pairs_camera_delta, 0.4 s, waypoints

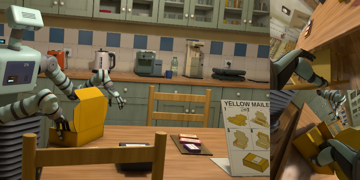R -313 207 1402, 10 99 6, 40 -10 91, 3, tips 13 32 104, 17 48 105, 4 49 104. L -118 98 1953, 6 95 31, -79 -15 60, 71, tips 12 3 105, 18 -81 105, 3 -81 105. Base. Camera 460, 8 -99 -14

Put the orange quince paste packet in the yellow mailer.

R: position x=-2 y=+0 z=-3 rotation rx=+0.1 ry=+0.4 rz=-0.1 grip=-3 thumb thumb_x=+5 thumb_y=+27 thumb_z=-15 index index_x=+0 index_y=-19 index_z=-9 middle middle_x=+0 middle_y=-10 middle_z=-4 | L: position x=-2 y=-2 z=-3 rotation rx=+0.2 ry=+0.3 rz=-0.9 grip=-1 index index_x=+0 index_y=+0 index_z=+0 middle middle_x=+0 middle_y=+0 middle_z=+0 | base forward=+1 left=+35 turn_left=-4.6
